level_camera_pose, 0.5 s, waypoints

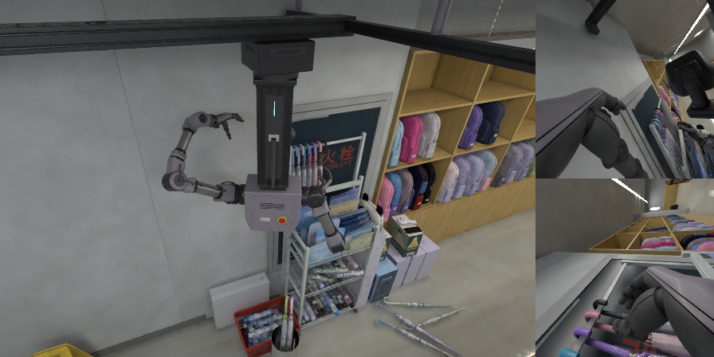R 383 1062 1730, -29 -64 71, 93 0 38, 25, tips 15 26 125, 22 66 125, 5 67 125, -13 67 122, -32 68 110. L -167 654 1485, 49 81 31, -50 56 -67, 96, tips 15 12 123, 26 -105 124, 5 -106 125, -16 -106 122, -40 -102 103. Base. Camera 2579, 0 55 84, 100 -1 0
R596765683471436571593500538025t500500500i500500500m500500500r500500500l500500500 L458664621549581531450556433096t500500500i500500500m500500500r500500500l500500500 B500500500

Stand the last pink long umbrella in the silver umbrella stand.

R595766682471436571593500537025i500501500 B524485500
